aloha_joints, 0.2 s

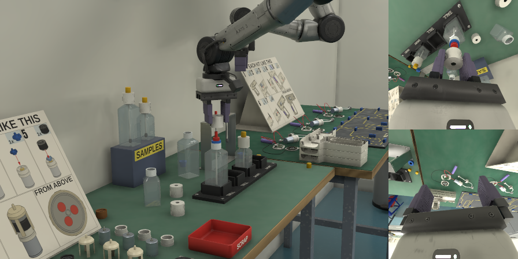R joints -29 10 -15 134 2 -103 18, 196 -193 282, 0 0 -100, 0 -100 0, 94. L joints -24 59 -24 113 38 -63 151, 221 401 210, 0 0 -100, 91 42 0, 33. Torso joints 671. Base. Camera 65 1759 479, 15 -96 -21, -99 -15 -2
[-0.416, 1.034, -0.419, 1.970, 0.670, -1.103, 2.632, 0.35, -0.502, 0.183, -0.259, 2.334, 0.032, -1.803, 0.322, 1.00, 0.671, 0.000, 0.000, 0.000]

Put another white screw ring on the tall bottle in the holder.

[-0.402, 1.009, -0.433, 1.932, 0.660, -1.091, 2.612, 0.23, -0.503, 0.184, -0.258, 2.334, 0.033, -1.803, 0.321, 1.00, 0.671, 0.000, 0.000, 0.000]
